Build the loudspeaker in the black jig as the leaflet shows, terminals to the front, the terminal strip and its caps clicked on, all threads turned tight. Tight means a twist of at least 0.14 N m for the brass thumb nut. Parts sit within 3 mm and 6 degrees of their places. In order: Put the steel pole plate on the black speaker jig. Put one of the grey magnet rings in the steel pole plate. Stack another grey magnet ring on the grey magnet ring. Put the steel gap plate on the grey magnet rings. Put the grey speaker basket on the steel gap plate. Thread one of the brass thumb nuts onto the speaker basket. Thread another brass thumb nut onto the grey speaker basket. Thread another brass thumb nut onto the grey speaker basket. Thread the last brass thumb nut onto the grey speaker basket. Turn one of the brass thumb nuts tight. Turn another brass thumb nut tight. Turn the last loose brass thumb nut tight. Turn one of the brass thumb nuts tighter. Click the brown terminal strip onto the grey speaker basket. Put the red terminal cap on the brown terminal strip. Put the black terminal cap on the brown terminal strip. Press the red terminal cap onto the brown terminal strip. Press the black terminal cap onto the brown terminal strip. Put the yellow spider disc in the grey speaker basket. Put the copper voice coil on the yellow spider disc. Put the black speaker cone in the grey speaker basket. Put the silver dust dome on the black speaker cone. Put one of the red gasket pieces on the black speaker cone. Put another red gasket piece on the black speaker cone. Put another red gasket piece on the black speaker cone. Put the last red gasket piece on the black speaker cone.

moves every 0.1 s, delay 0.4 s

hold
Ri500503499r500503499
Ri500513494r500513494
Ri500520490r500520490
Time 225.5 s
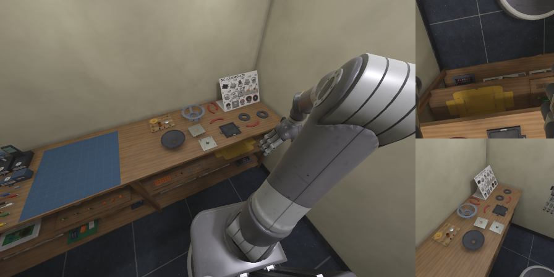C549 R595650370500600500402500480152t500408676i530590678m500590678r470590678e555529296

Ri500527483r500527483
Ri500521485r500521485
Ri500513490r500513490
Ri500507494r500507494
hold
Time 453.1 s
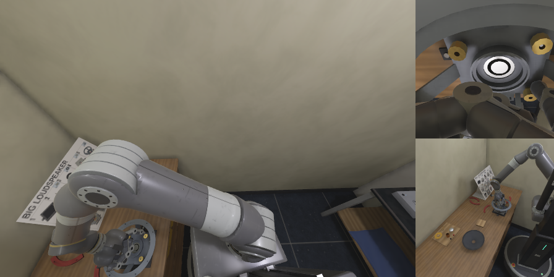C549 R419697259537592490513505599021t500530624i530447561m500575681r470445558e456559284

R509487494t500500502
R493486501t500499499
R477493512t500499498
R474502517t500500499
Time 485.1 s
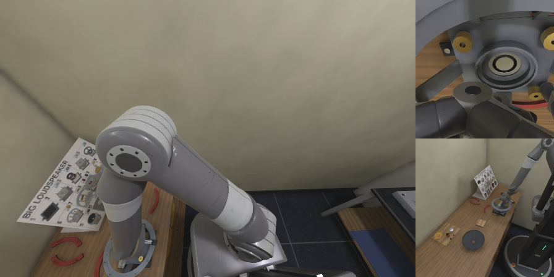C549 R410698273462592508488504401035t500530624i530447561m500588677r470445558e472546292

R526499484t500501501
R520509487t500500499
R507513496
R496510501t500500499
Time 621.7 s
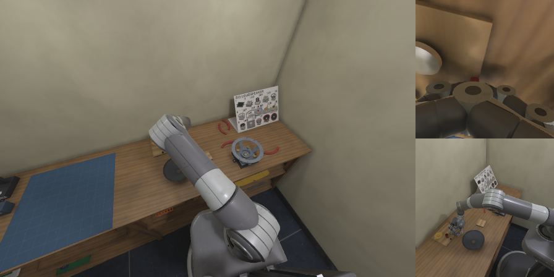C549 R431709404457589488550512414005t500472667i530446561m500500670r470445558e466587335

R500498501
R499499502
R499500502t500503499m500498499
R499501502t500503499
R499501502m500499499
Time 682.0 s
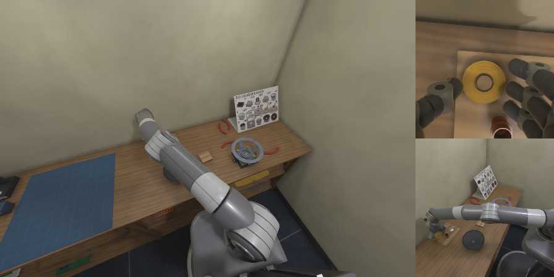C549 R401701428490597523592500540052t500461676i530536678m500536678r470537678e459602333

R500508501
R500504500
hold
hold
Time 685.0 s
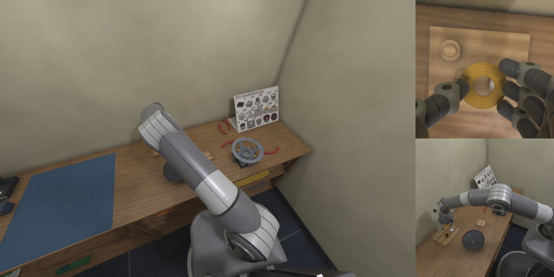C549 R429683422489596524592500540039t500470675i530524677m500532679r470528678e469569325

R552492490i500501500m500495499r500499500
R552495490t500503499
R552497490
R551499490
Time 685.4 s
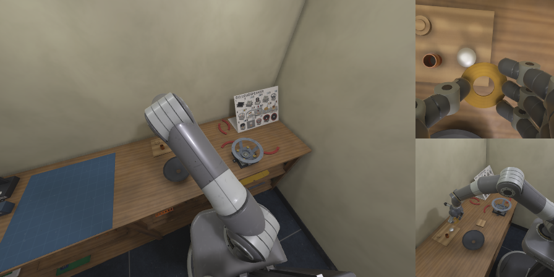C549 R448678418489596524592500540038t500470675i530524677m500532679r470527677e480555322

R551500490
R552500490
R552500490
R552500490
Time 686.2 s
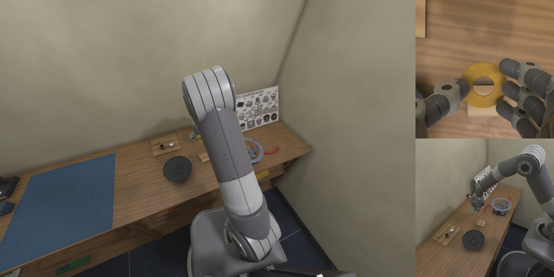C549 R494676409490596524592500540039t500470675i530525677m500532679r470527677e505541321

R552500490t500503499
R552500490t500501500
R552500489m500497499
R551500490
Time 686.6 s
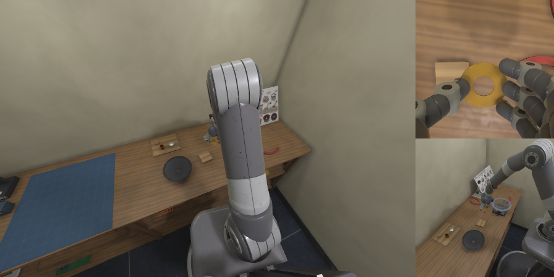C549 R516676405490597524592500540039t500470676i530526678m500532679r470527678e517537320

R551500490t500502499
R552501490
R551504490m500497499
R547509491t500503499i500499499m500496499
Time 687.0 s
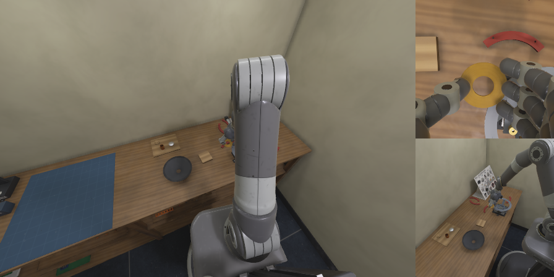C549 R539676400490597524592500540039t500469676i530526678m500531678r470527677e528536320

R530524494t500504499r500499500e518512516
R513537497t500505499i500499499m500495499e515517523
R503536500t500506499i500499500r500498500e513517521
R500527500i500499500e511513514
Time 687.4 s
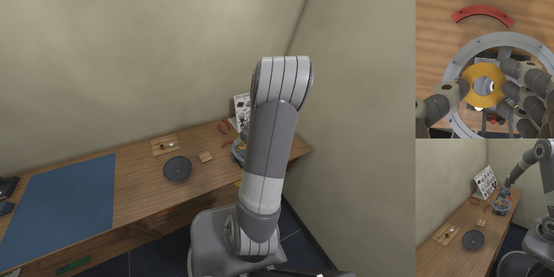C549 R562677395490597524592500540039t500469675i530526678m500532678r470527677e539537322

R500514499501500499500t500506498e506506507
R499504499e502501502
Rt500504499
Rt500502499i500501500r500500501
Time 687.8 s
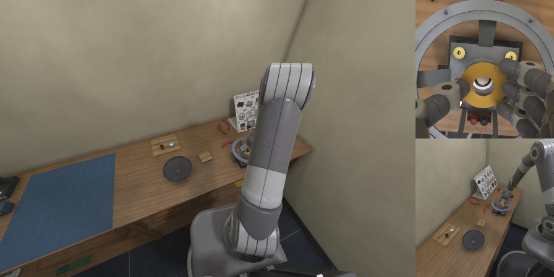C549 R568691394490597523592500540038t500470675i530525677m500532679r470527677e545544330

hold
Rm500495499
hold
R499501501496500498500
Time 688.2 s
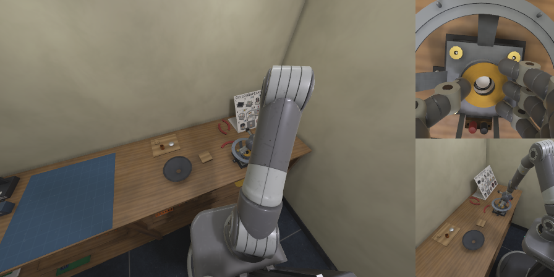C549 R567693394490597524592499540038t500471675i530524677m500533679r470526677e546544331

R498503502493500496500
R496504503491500495500
R498504503491500495500r500500499
R499504502494500496500t500504499
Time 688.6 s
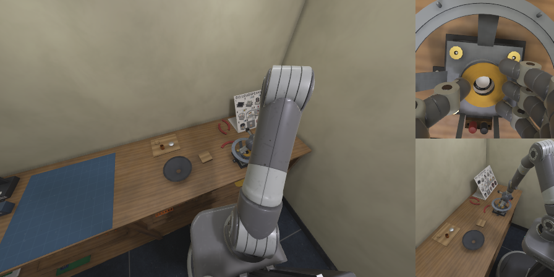C549 R567693394491597523592499540039t500470675i530525677m500532679r470526678e543545332

R500505501t500503499
R500503500t500502500m500496499r500501500
Rt500501500i500501501
hold
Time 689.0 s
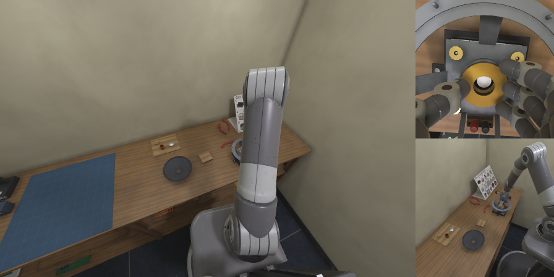C549 R567695395497599511592498540039t500470675i530525677m500532679r470526677e533549337

Rt500502500
Rt500503499i500499499m500496499
Rt500500499i500502500m500498499r500502501
Rt500495500i500507500m500502499r500507501
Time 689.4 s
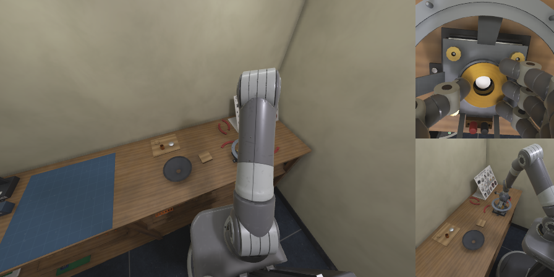C549 R567696395498599510592498540039t500470675i530526678m500532679r470527677e533550338

Rt500492501i500510501m500504500r500509501
Rt500492501i500508500m500505500r500509501
hold
hold
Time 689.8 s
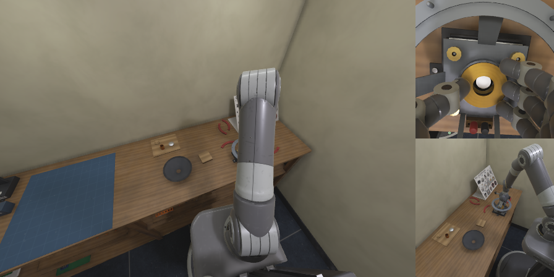C549 R567696395498599510592497540041t500468675i530530678m500532678r470530678e533550338

Rt500499500
hold
hold
hold
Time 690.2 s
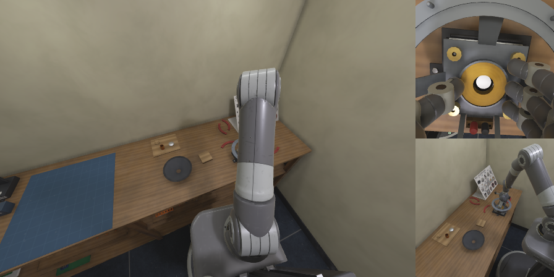C549 R567696395498599510592498540052t500461676i530536678m500537678r470536678e533550338

hold
R500498500r500502500
R500492500
R500485500r500501500
R500482500r500499500
R500485500
R500492500
hold
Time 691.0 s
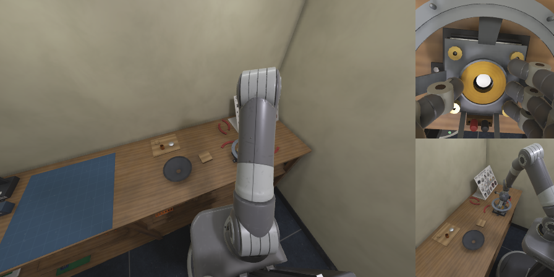C549 R566693395498599510592498540052t500461676i530536678m500537678r470538678e532548336

hold
hold
hold
R499486500t500505500i500495500m500495500r500495500
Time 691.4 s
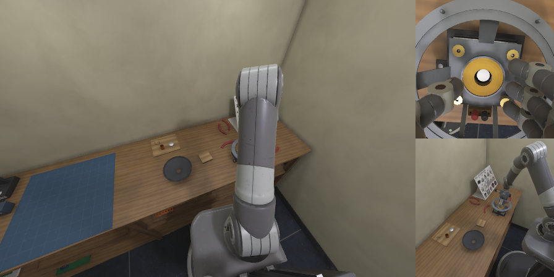C549 R567689395498599510592498540052t500461676i530536678m500537678r470537678e531546334

R494473501
R477474502t500505500i500495500m500495500r500495500
R459485505499500500500t500503499i500499500m500498500r500498500
R449493508498500499500t500512497i500494499m500494499r500494499
R446498508t500504499i500498500m500498500r500498500
R446500506499500500500t500510498i500494499m500494499r500494499
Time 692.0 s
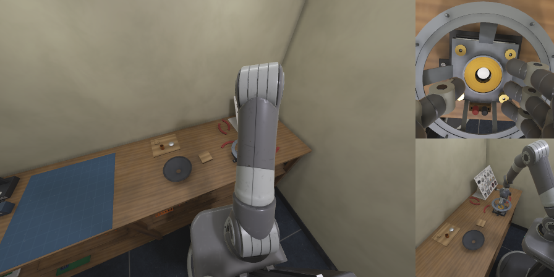C549 R564681395498599511592498540044t500465676i530532678m500533678r470533678e527542329

R446500506t500496501i500501500m500501500r500501500
R446500507499500500500i500502501
R446500507498500500500
R446500507t500497501
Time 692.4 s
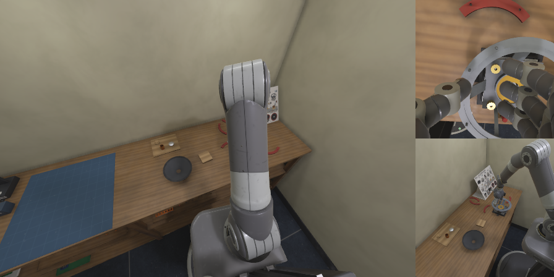C549 R542679398499600509592497540033t500472674i530528678m500529678r470529678e516541326

R447500507499500500500
R447500506
R446500507499500500500
R446500507
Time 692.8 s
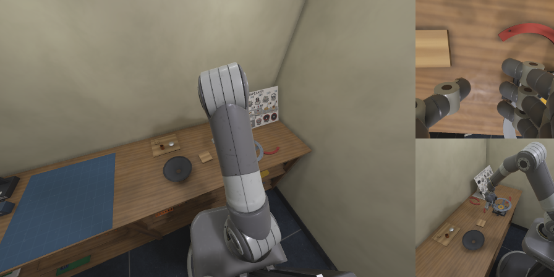C549 R515679402499600507592498540037t500469675i530530678m500529678r470529678e504543324

R446501507499500500500
R446501506
R447500506499499501500
R447501507499499501500
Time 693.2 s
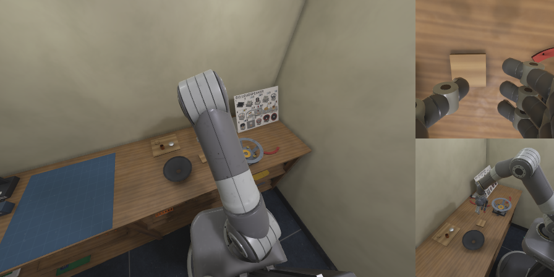C549 R492679405500600505592498540038t500468676i530530678m500529678r470529678e493548324

R446502507499500500500
R446504507
R447506507
R448509507499500501500
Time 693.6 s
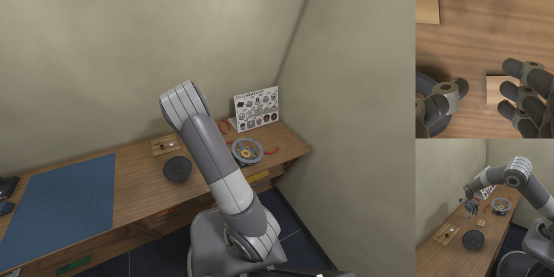C549 R471679407500600504592499540038t500468676i530530678m500529678r470529678e482555324

R448511506
R449514507499500500500
R449517506
R452522506
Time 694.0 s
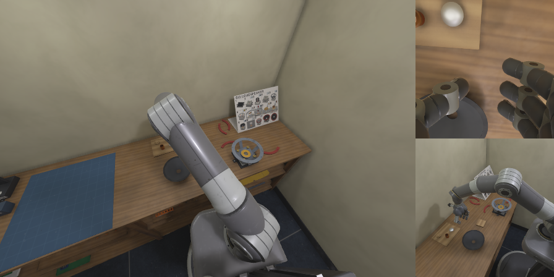C549 R447681410500600502592499540038t500468676i530530678m500529678r470529678e472567327

R458525505500500501500
R473526503
R488524502
R498514502
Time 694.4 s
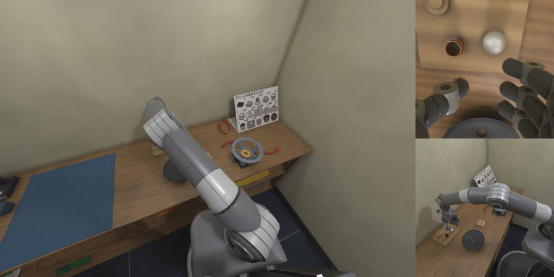C549 R422689414501600500592499540038t500468676i530530678m500529678r470529678e464585331

hold
hold
hold
hold
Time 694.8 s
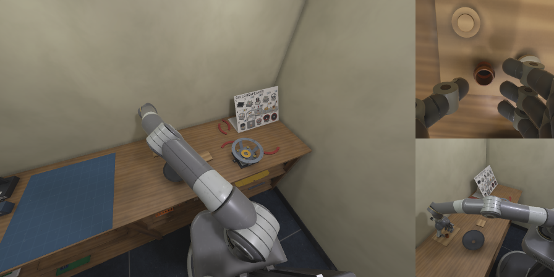C549 R414698414501600500592499540038t500468676i530530678m500529678r470529678e462597334

R500506500
R501511500
R501513500
R500509500
